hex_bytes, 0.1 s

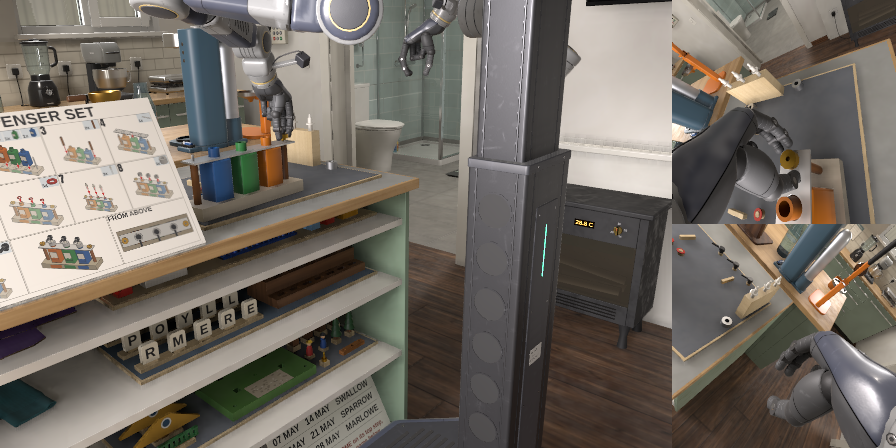R 218 101 1598, 0 100 0, -87 0 49, 34, tips 15 22 124, 24 72 126, 6 71 125, -10 40 66, -21 39 59. L -135 216 1344, 0 100 -1, -23 -1 -97, 31, tips 15 -24 124, 23 -70 126, 6 -70 125, -10 -41 64, -22 -40 58. Base. Camera 1247, -1 32 95, 100 3 0

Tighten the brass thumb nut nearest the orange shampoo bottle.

800800800800800800A428008008008008008008008008008008008008008008008008008008027FD6A7AF9800800800800800800800800800800800800800800800800800800
